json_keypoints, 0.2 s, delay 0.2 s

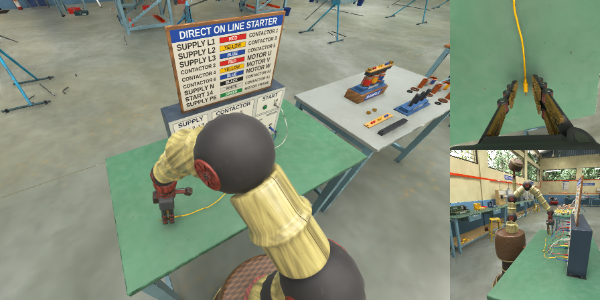R 474 217 32, 2 15 -99, -98 21 1, 35. Base. Head -25 46. Camera 49 159 802, 62 -30 -72, -43 -90 0
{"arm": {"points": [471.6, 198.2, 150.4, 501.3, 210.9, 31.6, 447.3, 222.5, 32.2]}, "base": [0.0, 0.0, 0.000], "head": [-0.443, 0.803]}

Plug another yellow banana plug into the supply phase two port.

{"arm": {"points": [470.2, 198.3, 139.2, 493.1, 212.3, 20.5, 453.3, 220.9, 20.9]}, "base": [-0.1, 0.0, 0.000]}
